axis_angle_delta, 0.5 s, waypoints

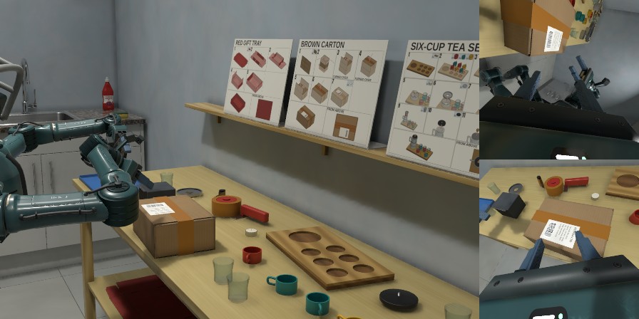R 470 136 203, 65 45 -61, 58 -81 1, 61. L 459 356 228, 9 -89 -44, 6 -44 90, 70. Base. Camera 221 -1437 616, 32 92 -21, 94 -33 1

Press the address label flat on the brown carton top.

right position: -3.8 -5.3 3.3; rotation: 0.35 0.94 0.00 0.7; gripper: 8.0
left position: -3.7 0.3 1.4; rotation: 0.99 0.10 -0.06 4.2; gripper: 8.0
base: 0.0 0.0 0.0
